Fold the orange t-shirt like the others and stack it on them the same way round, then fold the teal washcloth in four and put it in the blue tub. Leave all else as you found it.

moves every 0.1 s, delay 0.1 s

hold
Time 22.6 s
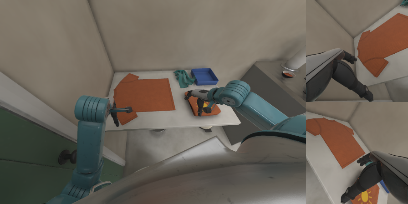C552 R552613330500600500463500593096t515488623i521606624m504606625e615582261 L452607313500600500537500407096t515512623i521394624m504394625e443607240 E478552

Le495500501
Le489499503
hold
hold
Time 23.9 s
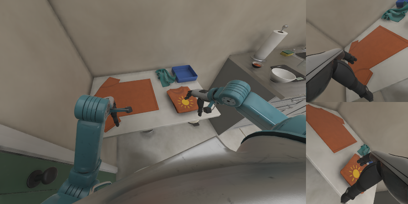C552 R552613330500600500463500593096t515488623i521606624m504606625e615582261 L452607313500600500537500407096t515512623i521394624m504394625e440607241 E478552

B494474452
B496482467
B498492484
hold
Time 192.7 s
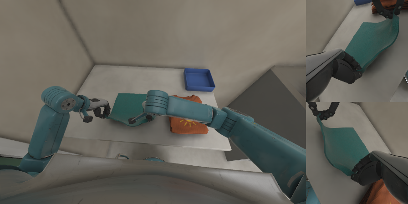C556 R493618305506597477474524594001t516541623i522557625m504557624e567585285 L436618307491597478463477410000t515456622i521443624m505446623e400602244 E505556

R501493515497500499500e501484511 L501491515497500501500e488486527
R501494516497500499500e501482512 L502492517497500501500e490486527
R501495518497500499500e500485510 L502494519497500501500e492485528
R502496519497500500500e499490507 L502495520497500501500e494485528
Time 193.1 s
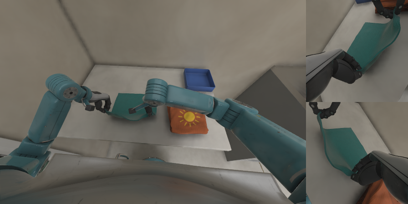C556 R493616310507596474474527593001t516541623i522557625m504557624e567579290 L437615314489596474463472411000t515456621i521443624m505446623e395597255 E505556

R502497521497501500500 L502496522496500501500e496484529
R502498522497501499500 L502497524495500502500e499484530
R502499523497501499500 L502498526495499502500e502484530
R502499524498501499500 L502499527495499502500e504484529
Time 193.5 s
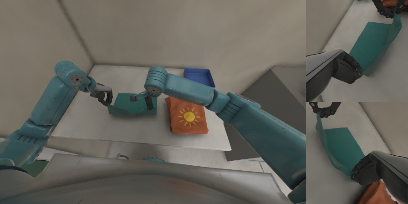C556 R494614319508595469476532592001t516541623i522557625m504557624e566574292 L437613323487594468464465414000t515456621i521443624m505446623e393590268 E505556

R501499524498501500500 L503500527495499502500e506483528
R502501524497501499500 L503501526495499502500e508483527
R502504524497501499500 L502504526495499502500e509485524
R502507524497500500500 L502507526495499502500e514489522
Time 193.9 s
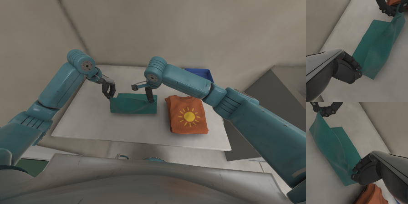C556 R495614329509593465477536590001t516541623i522556625m504557624e563571294 L438613334484590460467457416000t515455621i521443624m505446623e396583280 E505556

R502510523498500500500 L502511526495500502500
R502512522498501499500 L503514524495500502500
R502514520498501499500 L502515522496499502500
R501514518498501500500e488494503 L501515520496499502500
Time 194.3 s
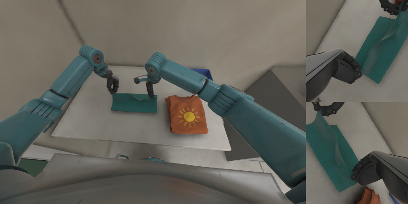C556 R496619340509591460479541589001t516541623i522556625m504557624e556569296 L439618345481585451469448420000t515455621i521443624m505446623e405579291 E505556

R501514515e489492505 L501515517496500501500
R501513513499501499500e489490504 L502515515497500501500
R500514511e488491503 L501515513498499502500
R501514510499501500500e488492502 L501516512498499501500
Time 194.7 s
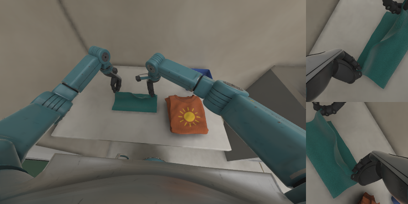C556 R496624345510590458480543588001t516541623i522556625m504557624e552565297 L440623352480582447470443423000t515455621i521443624m505446623e411577295 E505556

R501514509e487495501 L501516510498499501500
R501513508e487498500 L501515508498500501500
R500513507499500500500e485500498 L501513507498500501500
R500511505 L501512506
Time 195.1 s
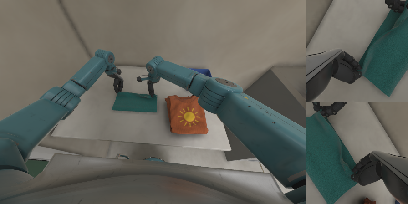C556 R497630349509590457480544587001t516541623i522556625m504557624e547563297 L440630356480580443473440425000t515455621i521443624m505446623e418576299 E505556

R500506503 L500508504
R500502501 L500502501500500500500
hold
hold
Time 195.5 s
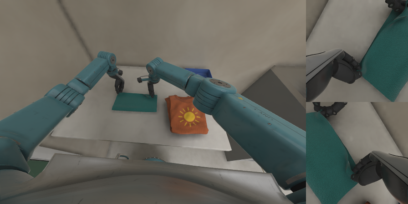C556 R497633351510589456480545587001t516541623i522556625m504557624e543563296 L440633357479579442473439426000t515455621i521443624m505446623e421575300 E505556

R500501500 L500501502501500500500
R500502501501500500500 L500502504502500500500
R500503501 L500503505502500500500
R500503501501500500500 L500503505502500499500
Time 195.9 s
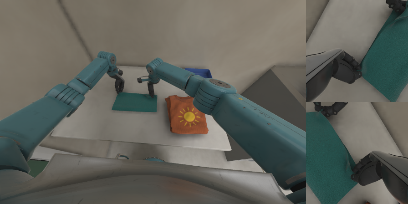C556 R497633351509589456480545587001t516541623i522556625m504557624e543564296 L440633358479580443473440425000t515455621i521443624m505446623e421575300 E505556

R500501501501500500500t500510496i499493497m501498499 L501501504502500499500t502495498i499506498m500499501
R500500501502500500500t500500499i499499499m500501500 L501500502502500499500t501505501i499500500m500495502
R500499502t499492501i500505501m500505501 L500499501502500499500t500512503i500495501m499492503
R500499502501501501500i500504501m500503501 L500499502502500499500t501512503
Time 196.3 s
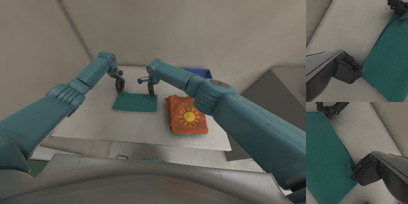C556 R497634351510590458480543588003t516540623i521557625m504558625e544564296 L441634360480582446472442423000t514458622i521443624m505444624e421575300 E505556

R500498502501501501500t499489502i500507501m500506501 L500499502t500512502i500493501m500494501
R501499502502500500500t500495501i500503500m500502500 L500499502502500500500t500505501i500497500m500498500
Rt500495500i500505500m500505500 Lt500505500i500496500m500496500
R500499501501500500500t500499500i500501500m500501500 L499499501502500499500t500501500i500499500m500498500
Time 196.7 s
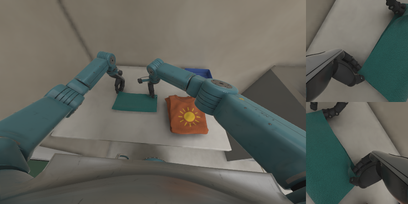C556 R497633352509591460481541589018t515530625i521563626m504563626e545564296 L441633361481583448472444422018t515470624i521436625m504437625e420575300 E505556

R500499502501500501500t500496500i500504500m500505500 L500499502502500499500t500504500i500496500m500495500
R501499503502500501500i500503500 L500499502502500499500
R501499504503500501500 L501498504503500499500i500497500
R501499506504500501500 L500498506505500498500
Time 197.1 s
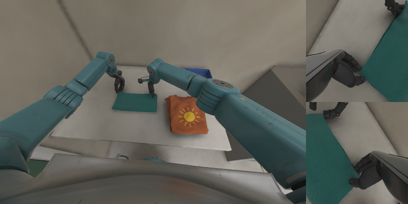C556 R497633353508592462480539590025t515527625i521567626m504567626e546564297 L441633362482585450471447420025t515473624i521433625m504433625e419576299 E505556

R500498509506500501500 L500498507506500498500
R501496510507500501500 L500498508507500497500
R501494509507500501500 L500496508508500497500
R502493507507500502500 L501493507509500497500
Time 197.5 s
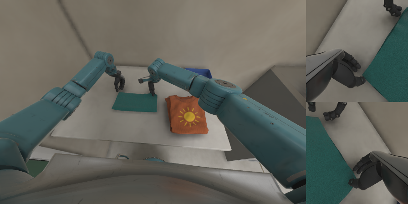C556 R498632357507595470480530593027t515526625i521568626m504568626e550564297 L441632365485590459469456416027t515474625i521432625m504432625e416577297 E505556

R500489505507500502500 L500490505509500497500
R501486503507500501500 L500487504509500497500
R500484502506500501500 L500484503509500497500
R501484502505500501500 L500482502508500497500
